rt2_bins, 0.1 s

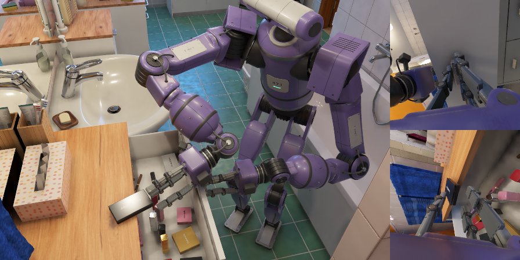R 713 -111 183, 85 -44 -28, -25 12 -96, 45. L 549 -41 96, 69 -73 -4, -3 3 -100, 10. Camera 1170 296 948, -64 -39 -66, -52 85 0

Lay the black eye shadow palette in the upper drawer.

0 133 124 127 128 128 129 166 128 128 128 128 128 128 255
